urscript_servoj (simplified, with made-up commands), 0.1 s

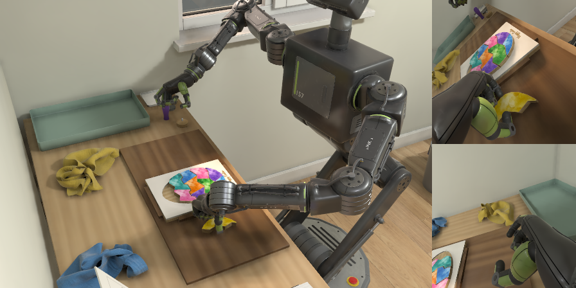R joints 79 108 -100 134 32 -19 117, 397 -339 140, 44 65 -61, 83 -56 0, 31, tips 16 15 107, 16 78 107, 6 44 74, -10 40 66, -21 39 59. L joints 75 31 -87 73 114 -66 -69, 505 85 17, 0 0 -100, 20 98 0, 18, tips 17 -23 106, 17 -68 107, 6 -43 74, -10 -40 66, -21 -39 59. Torso joints 348. Base. Camera 1010 867 953, -45 -68 -58, -84 55 0
right: servoj([1.3844, 1.8851, -1.7446, 2.3449, 0.5618, -0.3363, 2.0425])
right: rq_move(174)
right: set_thumb([0.016, 0.015, 0.107])
right: set_index([0.016, 0.078, 0.107])
right: set_middle([0.006, 0.044, 0.074])
right: set_ring([-0.010, 0.040, 0.066])
right: set_little([-0.021, 0.039, 0.059])
left: servoj([1.3167, 0.5432, -1.5144, 1.2780, 1.9855, -1.1481, -1.2064])
left: rq_move(208)
left: set_thumb([0.017, -0.023, 0.106])
left: set_index([0.017, -0.068, 0.107])
left: set_middle([0.006, -0.043, 0.074])
left: set_ring([-0.010, -0.040, 0.066])
left: set_little([-0.021, -0.039, 0.059])
set_torso([0.348])
set_base([0.000, 0.000, 0.0000])

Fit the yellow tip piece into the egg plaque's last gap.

right: set_middle([0.006, 0.044, 0.073])
right: set_ring([-0.010, 0.040, 0.065])
right: set_little([-0.021, 0.040, 0.059])
left: rq_move(213)
left: set_thumb([0.017, -0.025, 0.106])
left: set_index([0.017, -0.066, 0.107])
left: set_middle([0.006, -0.043, 0.072])
left: set_ring([-0.010, -0.040, 0.064])
left: set_little([-0.021, -0.039, 0.058])
set_base([0.000, 0.000, 0.0001])
